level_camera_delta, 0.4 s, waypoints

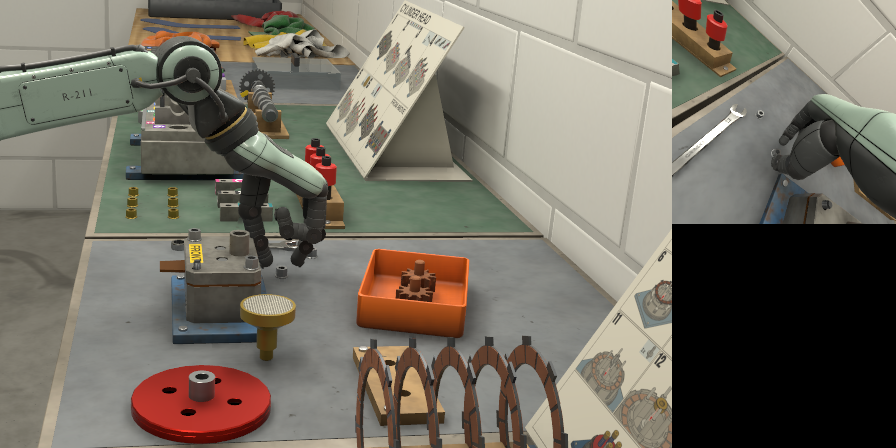R -44 421 1151, 0 100 -1, 97 1 24, 10, tips 19 36 149, 21 77 151, 8 53 90, -13 48 80. Camera 452, 2 31 95, 100 -5 0

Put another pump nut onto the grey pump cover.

R500512500501496500499t500500500i500500500m500500500
